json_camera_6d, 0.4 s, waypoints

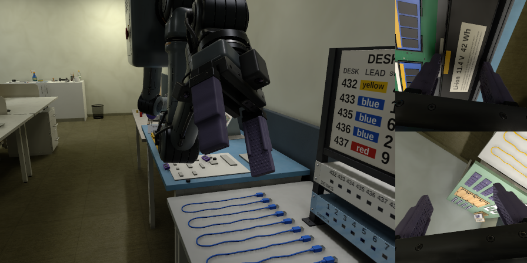R 46 24 314, 8 88 -46, 60 33 73, 94. L -189 23 1678, -17 96 20, -95 -10 -30, 61. Base. Camera 490, 1 -97 -25
{"right": {"position": [0.046, 0.024, 0.314], "rotation": [-0.795, 0.335, 0.506, 0.602, 0.329, 0.727], "gripper": 0.094}, "left": {"position": [-0.189, 0.023, 1.678], "rotation": [0.268, 0.241, -0.933, -0.948, -0.104, -0.300], "gripper": 0.061}, "base": [0.000, 0.000, 0.000]}

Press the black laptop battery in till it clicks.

{"right": {"position": [0.046, 0.024, 0.314], "rotation": [-0.795, 0.335, 0.506, 0.602, 0.329, 0.727], "gripper": 0.094}, "left": {"position": [-0.189, 0.018, 1.676], "rotation": [0.268, 0.240, -0.933, -0.949, -0.104, -0.299], "gripper": 0.021}, "base": [0.000, 0.000, 0.000]}
